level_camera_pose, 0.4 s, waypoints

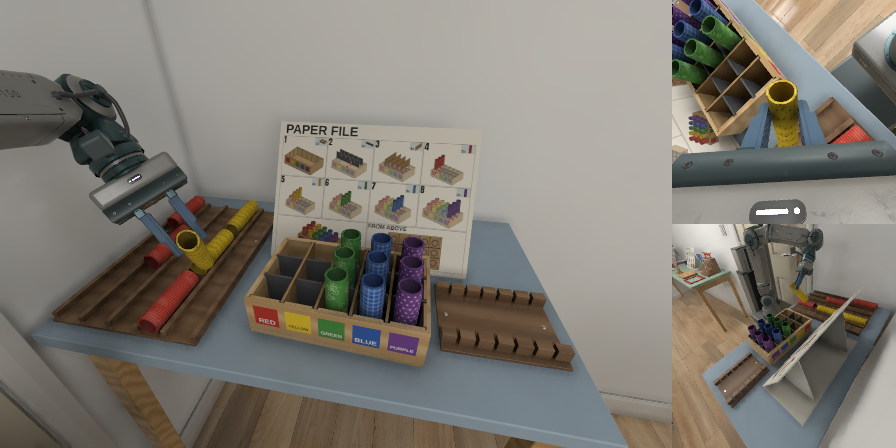R -224 263 371, 56 79 -24, -70 30 -65, 29. Camera 427, 0 54 84, 100 1 0
R444566343556579476430530435029

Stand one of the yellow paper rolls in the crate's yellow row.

R469559341584547473464511407023
